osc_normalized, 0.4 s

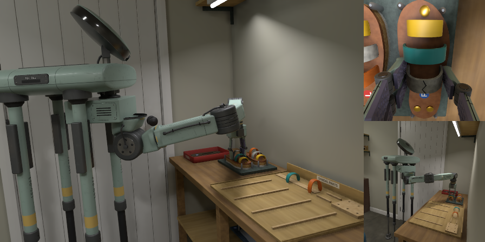R 628 375 865, 1 0 -100, -90 -44 -1, 49. Base. Camera 590 -1091 1259, -15 98 -15, 99 14 -6

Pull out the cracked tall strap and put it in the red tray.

[-0.003, 0.006, -0.028, -0.081, -0.037, 0.000, 0.41, 0.000, 0.000, 0.000]
